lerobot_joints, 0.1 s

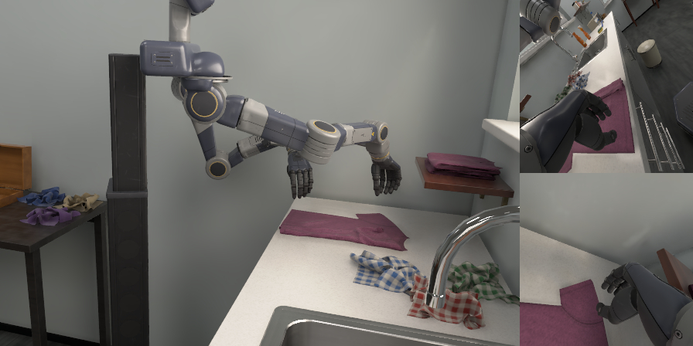R joints 13 74 -76 46 70 -53 -9, 690 -53 1015, 1 -7 -100, 79 62 -3, 28, tips 15 26 124, 21 68 125, 4 69 125, -12 69 122, -28 71 109. L joints 14 26 -28 91 57 -100 -72, 424 34 987, 5 -14 -99, 19 97 -12, 28, tips 15 -25 125, 21 -68 126, 4 -68 126, -12 -69 122, -28 -70 109. Torso joints 696. Base. Camera -73 -1368 1442, 25 93 -25, 97 -24 5
{"right_j1.pos": 12.8, "right_j2.pos": 74.2, "right_j3.pos": -76.3, "right_j4.pos": 45.8, "right_j5.pos": 70.4, "right_j6.pos": -53.0, "right_j7.pos": -8.6, "right_grip.pos": 29, "right_thumb_x.pos": 14.9, "right_thumb_y.pos": 25.8, "right_thumb_z.pos": 123.8, "right_index_x.pos": 21.3, "right_index_y.pos": 68.3, "right_index_z.pos": 125.3, "right_middle_x.pos": 4.0, "right_middle_y.pos": 68.6, "right_middle_z.pos": 125.1, "right_ring_x.pos": -12.5, "right_ring_y.pos": 68.7, "right_ring_z.pos": 121.6, "right_little_x.pos": -27.9, "right_little_y.pos": 71.1, "right_little_z.pos": 109.2, "left_j1.pos": 14.2, "left_j2.pos": 26.4, "left_j3.pos": -27.5, "left_j4.pos": 91.0, "left_j5.pos": 57.3, "left_j6.pos": -100.3, "left_j7.pos": -71.9, "left_grip.pos": 29, "left_thumb_x.pos": 15.1, "left_thumb_y.pos": -25.1, "left_thumb_z.pos": 124.5, "left_index_x.pos": 21.1, "left_index_y.pos": -68.2, "left_index_z.pos": 125.8, "left_middle_x.pos": 3.6, "left_middle_y.pos": -68.3, "left_middle_z.pos": 125.6, "left_ring_x.pos": -12.3, "left_ring_y.pos": -68.6, "left_ring_z.pos": 121.7, "left_little_x.pos": -27.5, "left_little_y.pos": -70.5, "left_little_z.pos": 109.0, "t1.pos": 695.6, "forward.pos": 0.0, "left.pos": 0.0, "turn_left.pos": 0.0}

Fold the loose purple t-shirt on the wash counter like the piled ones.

{"right_j1.pos": 8.4, "right_j2.pos": 72.1, "right_j3.pos": -76.3, "right_j4.pos": 40.3, "right_j5.pos": 68.2, "right_j6.pos": -46.7, "right_j7.pos": -10.4, "right_grip.pos": 29, "right_thumb_x.pos": 15.0, "right_thumb_y.pos": 24.9, "right_thumb_z.pos": 123.8, "right_index_x.pos": 21.0, "right_index_y.pos": 67.8, "right_index_z.pos": 125.3, "right_middle_x.pos": 4.0, "right_middle_y.pos": 67.6, "right_middle_z.pos": 125.1, "right_ring_x.pos": -12.5, "right_ring_y.pos": 68.7, "right_ring_z.pos": 121.7, "right_little_x.pos": -27.9, "right_little_y.pos": 70.9, "right_little_z.pos": 109.1, "left_j1.pos": 15.4, "left_j2.pos": 25.5, "left_j3.pos": -28.5, "left_j4.pos": 90.6, "left_j5.pos": 54.5, "left_j6.pos": -99.5, "left_j7.pos": -76.0, "left_grip.pos": 29, "left_thumb_x.pos": 15.2, "left_thumb_y.pos": -24.9, "left_thumb_z.pos": 124.5, "left_index_x.pos": 21.3, "left_index_y.pos": -67.8, "left_index_z.pos": 126.0, "left_middle_x.pos": 3.6, "left_middle_y.pos": -68.4, "left_middle_z.pos": 125.5, "left_ring_x.pos": -12.3, "left_ring_y.pos": -68.7, "left_ring_z.pos": 121.7, "left_little_x.pos": -27.4, "left_little_y.pos": -70.0, "left_little_z.pos": 109.0, "t1.pos": 695.6, "forward.pos": 0.0, "left.pos": 0.0, "turn_left.pos": 0.0}
